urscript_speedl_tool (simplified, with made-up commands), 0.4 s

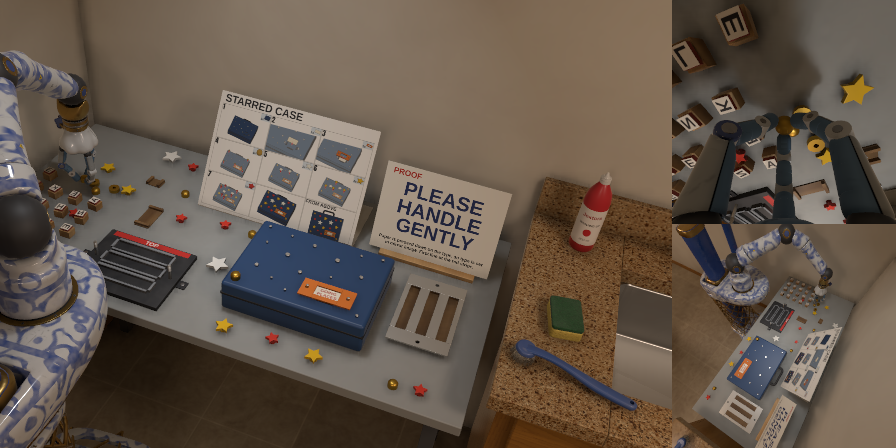R -548 1171 1563, 0 100 0, 97 0 25, 19, tips 0 -16 147, 15 9 146, -16 9 146. Base. Camera 1215, 6 63 77, 100 -9 0

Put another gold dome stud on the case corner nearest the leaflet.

speedl(in_tool([-0.158, 0.215, -0.085, 0.01, 0.02, 0.16]), a=5)
rq_move(249)
set_thumb([0.000, 0.000, 0.000])
set_index([0.000, 0.000, 0.000])
set_middle([0.000, 0.000, 0.000])
set_base([0.000, 0.000, 0.000])
